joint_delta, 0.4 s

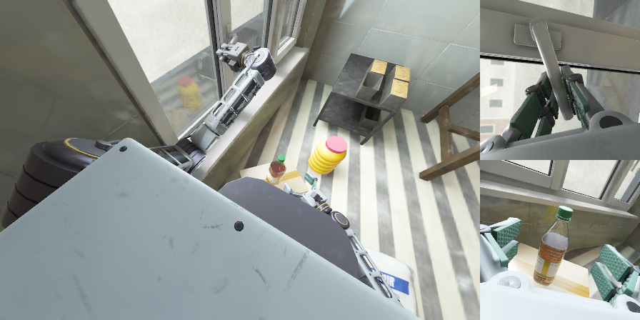R joints 3 33 -43 92 136 -21 65, 502 -12 511, 51 84 -17, 85 -52 0, 112. L joints 32 18 -13 96 -54 -93 -7, 668 479 884, 34 93 -18, 35 -30 -89, 16. Torso joints 135. Camera 87 39 1206, 45 29 -85, 53 -85 0

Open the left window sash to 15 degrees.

R499500501500500499499500 L564500495490528414285484
